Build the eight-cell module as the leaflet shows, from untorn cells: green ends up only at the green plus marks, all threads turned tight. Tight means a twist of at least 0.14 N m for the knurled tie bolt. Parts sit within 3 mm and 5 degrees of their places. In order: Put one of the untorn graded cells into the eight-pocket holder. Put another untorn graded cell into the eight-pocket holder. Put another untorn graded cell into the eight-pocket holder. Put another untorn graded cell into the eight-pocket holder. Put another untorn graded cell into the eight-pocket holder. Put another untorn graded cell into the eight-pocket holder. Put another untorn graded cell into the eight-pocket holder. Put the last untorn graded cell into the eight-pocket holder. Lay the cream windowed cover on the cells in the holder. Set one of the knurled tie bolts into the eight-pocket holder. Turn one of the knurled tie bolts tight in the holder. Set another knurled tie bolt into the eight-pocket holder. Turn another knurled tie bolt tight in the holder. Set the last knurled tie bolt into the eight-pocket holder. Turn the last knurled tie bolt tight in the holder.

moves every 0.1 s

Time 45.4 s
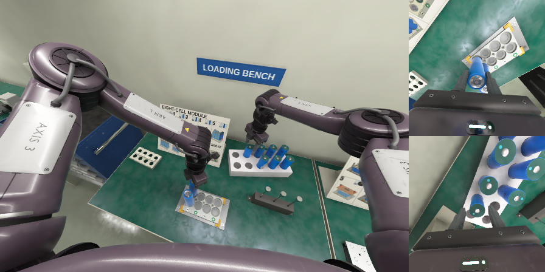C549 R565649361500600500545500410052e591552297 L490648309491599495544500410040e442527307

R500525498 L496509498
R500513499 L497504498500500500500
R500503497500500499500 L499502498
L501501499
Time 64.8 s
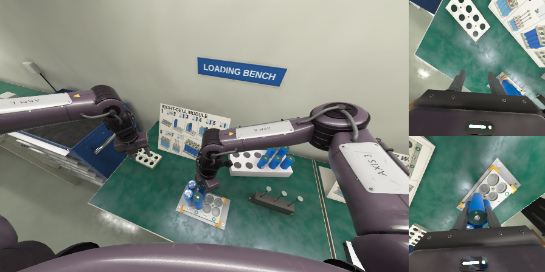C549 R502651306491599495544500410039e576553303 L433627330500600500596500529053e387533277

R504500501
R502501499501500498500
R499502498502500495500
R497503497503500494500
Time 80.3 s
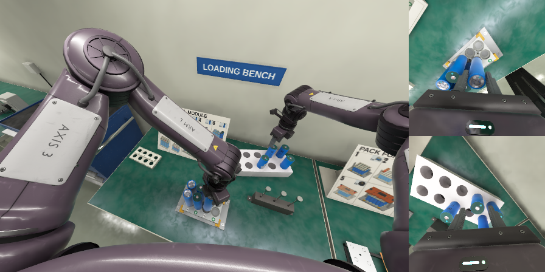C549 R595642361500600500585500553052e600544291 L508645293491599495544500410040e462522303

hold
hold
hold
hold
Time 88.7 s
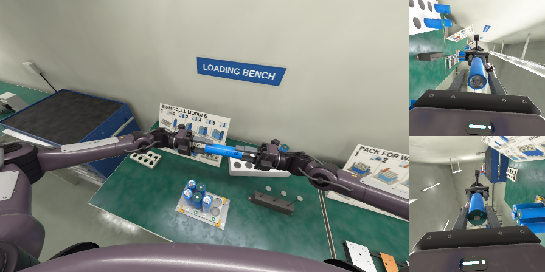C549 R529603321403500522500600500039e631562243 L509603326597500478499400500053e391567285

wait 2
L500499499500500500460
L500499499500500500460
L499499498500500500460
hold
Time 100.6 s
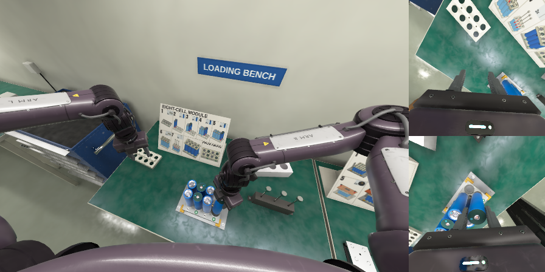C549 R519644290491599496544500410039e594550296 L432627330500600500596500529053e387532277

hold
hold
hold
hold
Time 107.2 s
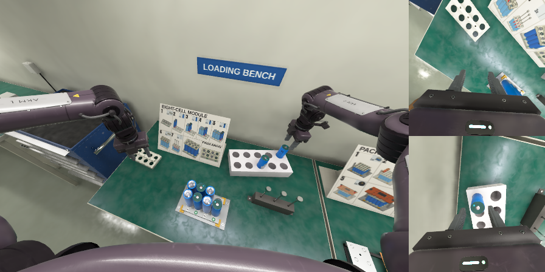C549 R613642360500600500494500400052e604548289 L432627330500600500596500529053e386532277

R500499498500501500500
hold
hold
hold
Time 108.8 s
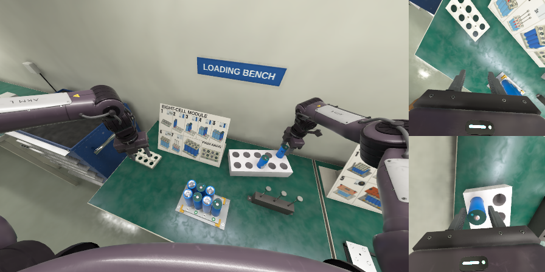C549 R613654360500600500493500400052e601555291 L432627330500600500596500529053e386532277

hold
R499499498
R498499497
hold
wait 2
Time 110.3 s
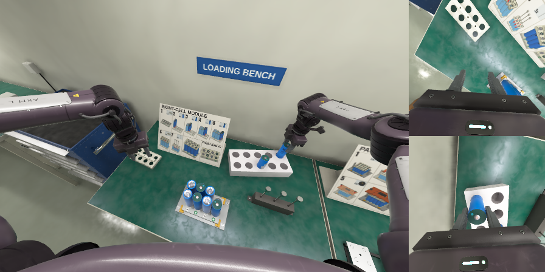C549 R613647359500600500493500400039e602551289 L432627330500600500596500529053e386532277

R499447498
R499444497
R499444498
R498447498
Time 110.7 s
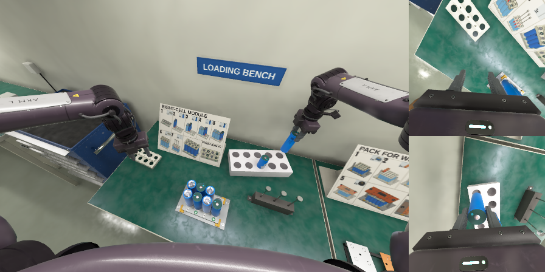C549 R613624359500600500493500400039e605539287 L432627330500600500596500529053e386532277

R495447496500499500500
R485458489500497500500e501476491
R470477479500495501500e508478485
R460493471500493502500e513488483
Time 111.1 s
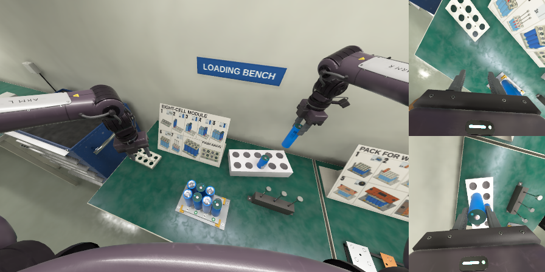C549 R606610355500600500497500400039e608529281 L432627330500600500596500529053e386532277

R457502469500493502500e512496486
R457506470500493502500
R456508471499492502500
R457507471499492502500
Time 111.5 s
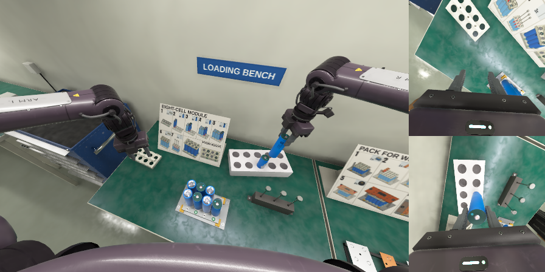C549 R585613341497600499510500401039e614528274 L432627330500600500596500529053e386532277

R456507470499493502500
R457506470500493502500
R456506470500492502500e497501504
R457507470499492502500e494498507
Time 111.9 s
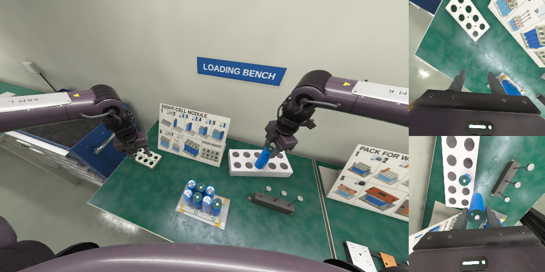C549 R566617328495600499522500402039e615530273 L432627330500600500596500529053e386532277

R457507470499493502500
R457507470500493502500
R457507470500492502500
R457507470499492502500
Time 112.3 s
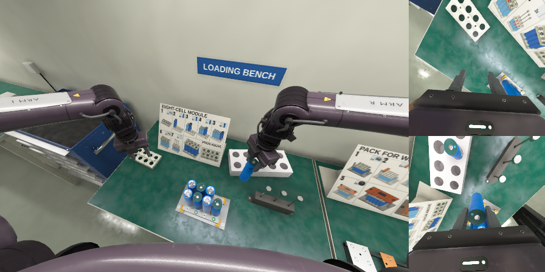C549 R547621315493600497533500405039e612530278 L433627330500600500596500529053e387532277

R457506471499493502500
R458509471499493501500e478501522
R460513472500493501500e475502523
R467521477500494502500e476509521
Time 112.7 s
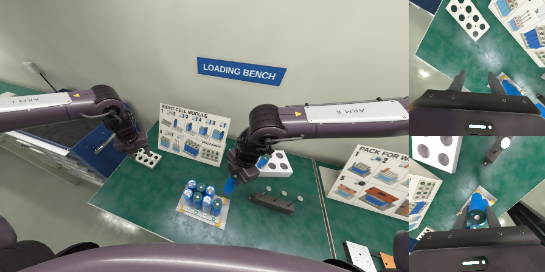C549 R529627304491600496543500410039e603531287 L433627330500600500596500529053e387532278

R478532484e483522518
R487537491e487528515
R493535494e487524512
R497524496
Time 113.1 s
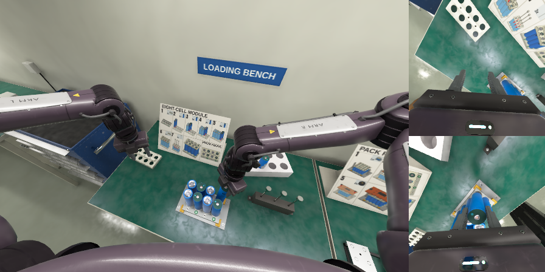C549 R523643300491599495544500410039e596541294 L433627330500600500596500529053e387532277

R499510497
hold
hold
hold
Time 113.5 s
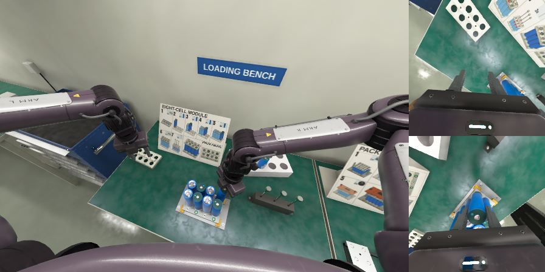C549 R523644300491599496544500410039e595543295 L433627330500600500596500529053e387532278

hold
hold
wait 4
R502498499
hold
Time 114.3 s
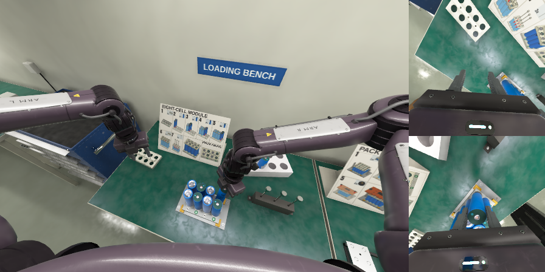C549 R523644300491599496544500410039e595543295 L433627330500600500596500529053e387532277

hold
R501498499
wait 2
R498504498
R496510497499500500500
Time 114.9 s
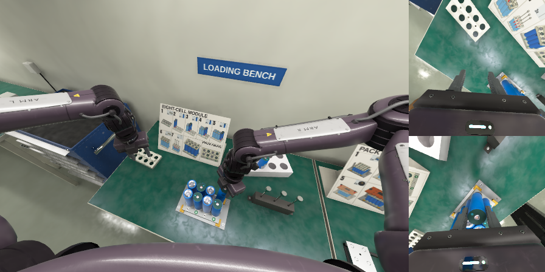C549 R522645300491599496544500410039e595544295 L433627330500600500596500529053e387532278

R496511496
R498508498
R499505498
R501502498
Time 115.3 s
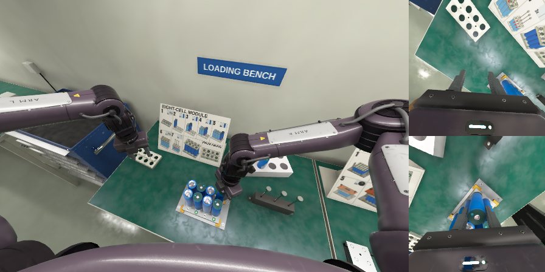C549 R521650299491599495544499410039e593547296 L433627330500600500596500529053e387532277

R502501499
R504500500
R504500501
R504500500
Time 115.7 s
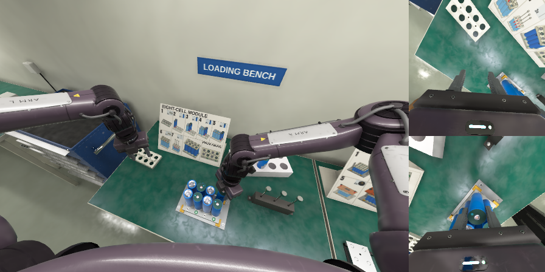C549 R522651300490599494544499410039e594547296 L433627330500600500596500529053e387532277

R501501499502500498500
R498502497503500495500
R496503497503500494500
R495502497503500495500
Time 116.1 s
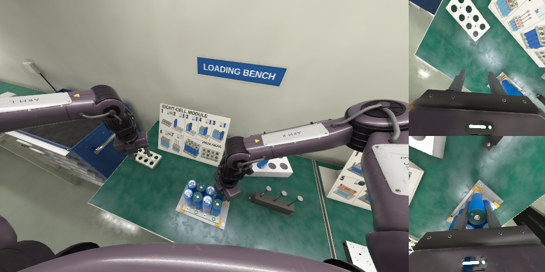C549 R521652299495600497544499410039e589548298 L433627330500600500596500529053e387532278

R496502497503500496500
R497501497502500497500
hold
hold
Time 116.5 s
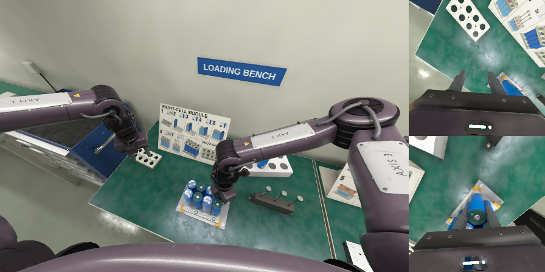C549 R519653298501600500544500410039e584548301 L433627330500600500596500529053e387532278

hold
R501501499500500500513 L501499499500500501478
hold
L501499499500500500500
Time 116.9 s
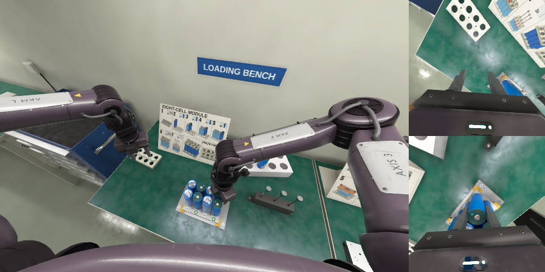C549 R519653298501600500544499410039e583548301 L433627330500600500596500529053e387531278

hold
hold
hold
hold
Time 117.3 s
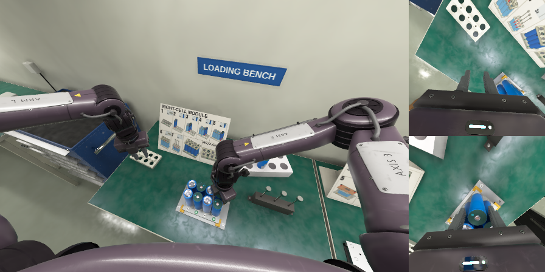C549 R519653298501600500544499410052e583549300 L433627330500600500596500529031e387531278

hold
R501490498 L497505503500496500500
R501474498 L491516512500491500500
R507464501e510476494 L486525521500484500500
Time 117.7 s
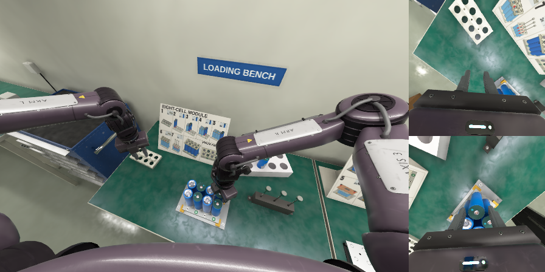C549 R519646298500600500544500410052e584546300 L430632334500600500592500539031e388533280

R517463506 L483529526501478500500e508520516
R529471511 L483531527501474500500e509524517
R540483514 L483532526500473500500
R546490515 L483532527501473501500
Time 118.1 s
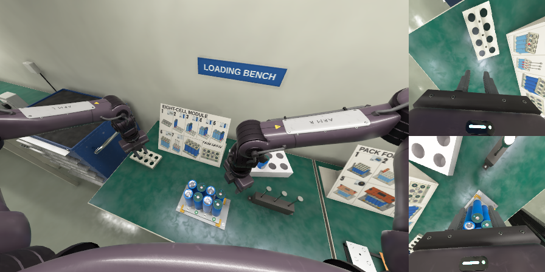C549 R533636304500600500544500410052e597537293 L422647346500600499571500571031e392542286

R548492516 L482532527501473501500
R547492517 L482531528501476500500
R546492516 L482531528501481500500
R546491516e523496474 L483529525501488500500
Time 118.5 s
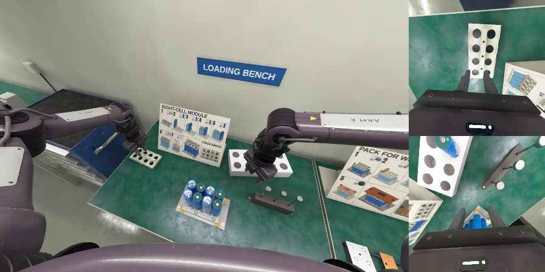C549 R553632311500600499544500410052e612536280 L413661359500600499544501590031e400552294

R546491516e520497475 L486524520501495500500
R546491516e518500477 L491515514
R547492516e514499480 L497505506
R543493515 L500500500
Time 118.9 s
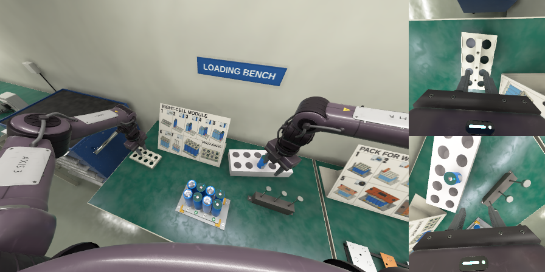C549 R574628319500600500544500410052e620535268 L410666364500600500542500591031e407558299

R536493513501500500500
R524495508
R510497503
hold
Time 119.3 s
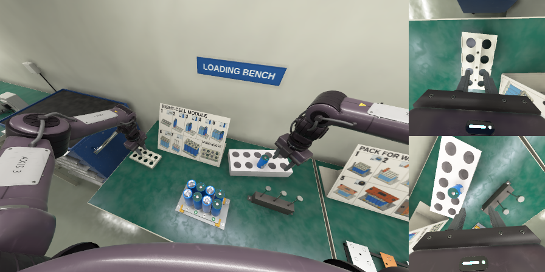C549 R582627323499600500544500410052e623535264 L410666364500600500542500591031e406558299

hold
hold
R500500498
hold
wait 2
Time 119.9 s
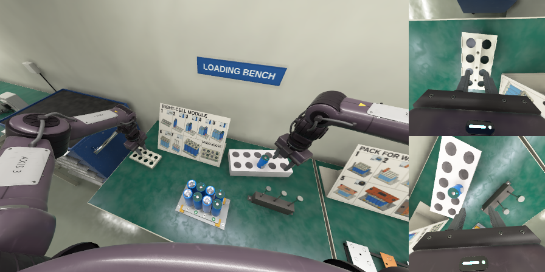C549 R582627322500600500544500410052e623535264 L410666364500600500542500591031e406558299

hold
hold
R499499499 L499499498
hold
L499499498
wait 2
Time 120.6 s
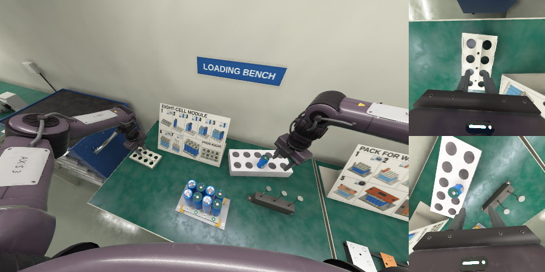C549 R582627323500600500544500410052e623535265 L409666364500600500542500591031e406558299

L500511499
L499522499
L499527498
L500523498
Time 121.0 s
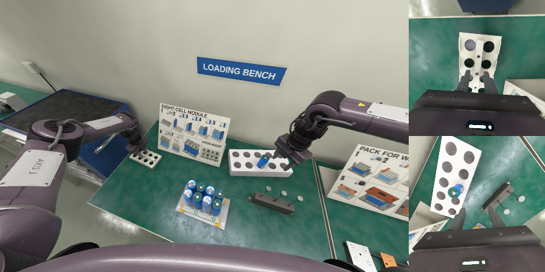C549 R582627323500600500544500410052e623535265 L409676364500600500542500591031e410564300

L500514498500500500500
hold
hold
hold
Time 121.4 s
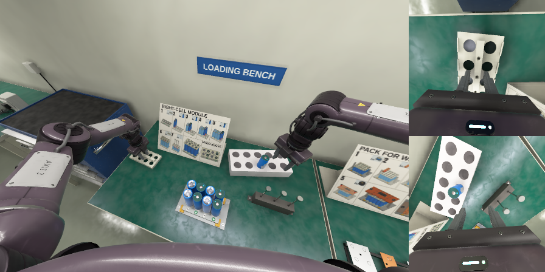C549 R582627322500600500544500410052e623535264 L409678364500600500542500591031e412567300

hold
hold
L501499498500500500470
hold
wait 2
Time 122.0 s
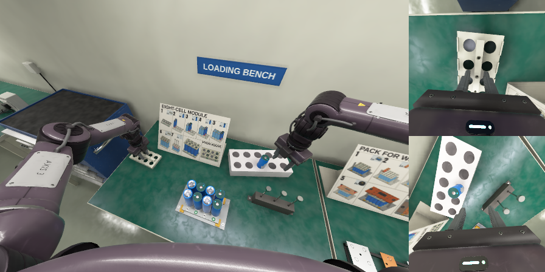C549 R582627323500600500544500410052e623535265 L409678364500600500542500591031e412567300

hold
hold
hold
hold
L500490498
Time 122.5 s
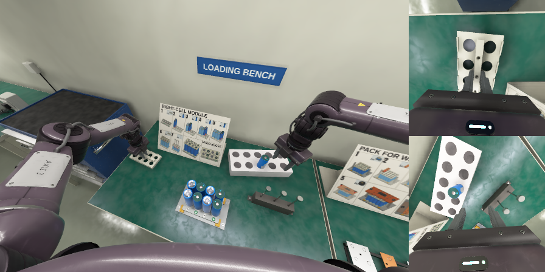C549 R582627323500600500544500410052e623535265 L409678364500600500542500591014e412567300

L500473498
L503459496
L511455490
L521460482500499500500
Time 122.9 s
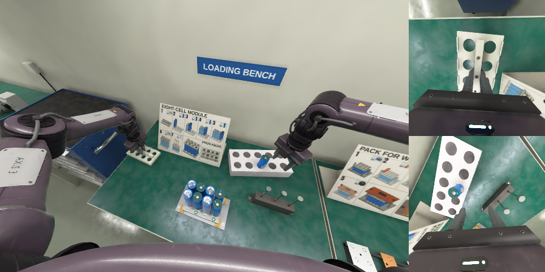C549 R582627322500600500544500410052e623535264 L411663363500600500542500591014e404556297

L531471475
L538479471499499500500
L540482470499498500500
L540482471
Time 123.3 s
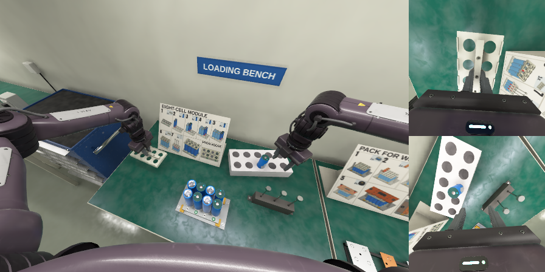C549 R582627323500600500544500410052e623535265 L427653352499600500540500592014e397550292

L540482471500499500500
L540482470500498499500
L540482469
L539482470499499500500e508492507
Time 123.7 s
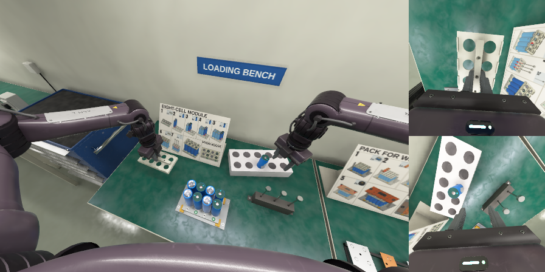C549 R582627323500600500544500410052e623535265 L444645339500600501538499593014e395548291

L540482471499499500500e512487510
L540483471500499500500e517485512
L540483470500498500500e518482512
L539482470e522482513
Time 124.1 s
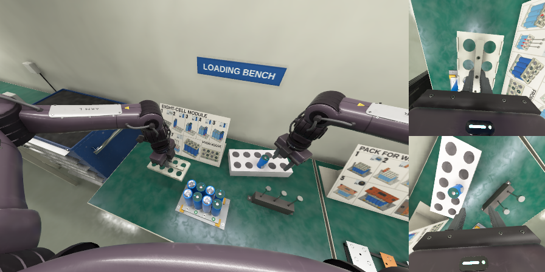C549 R582627323500600500544500410052e623535265 L462638326499600501536500593014e401541295

L539483470499499500500e524486514
L540486470499499500500e529485515
L540490470500498499500e532486514
L541493469e534492514
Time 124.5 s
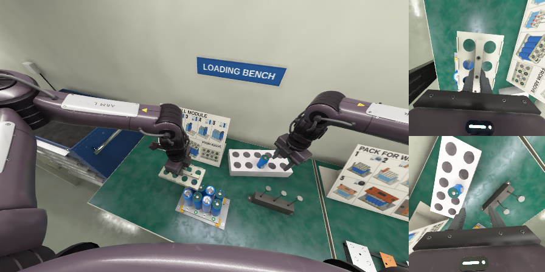C549 R582627323500600500544500410052e622535265 L480632314500600500534500594014e413534301

L541496469500499500500e538498515
R499499499 L539501470e543494513
L536506472e543496510
L527512479e532505508
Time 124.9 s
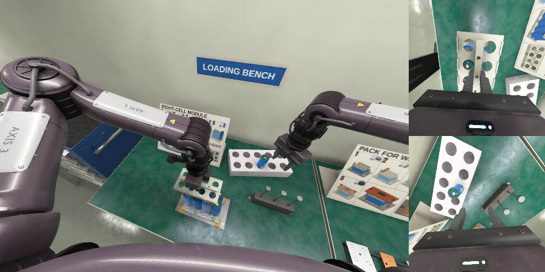C549 R582627323500600500544500410052e622535265 L497632301499600500533500595014e431532307

L513519489e518512506
L502517496
L498508499
hold
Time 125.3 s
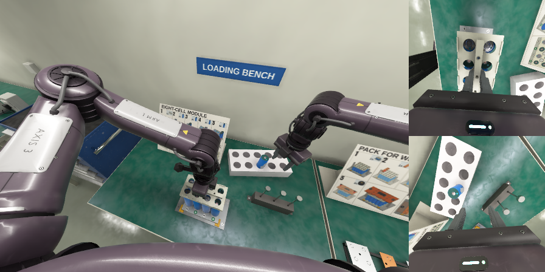C549 R581627323500600500544500410052e622535265 L501639298499600500533500595014e436536308

hold
hold
hold
hold
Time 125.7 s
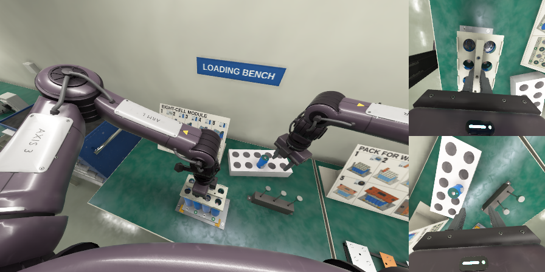C549 R582627323500600500544500410052e622535265 L501639298499600500533500595014e436536309

hold
hold
hold
hold
